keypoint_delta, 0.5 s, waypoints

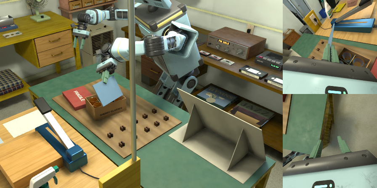R -454 835 1969, -22 87 -45, -90 0 44, 50. L -192 750 1314, -7 42 -90, -75 57 33, 3. Base. Camera 966, 0 53 85, 100 0 0

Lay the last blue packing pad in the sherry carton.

R500500500500500500500500500 L509516546458502514442503510 B500500500
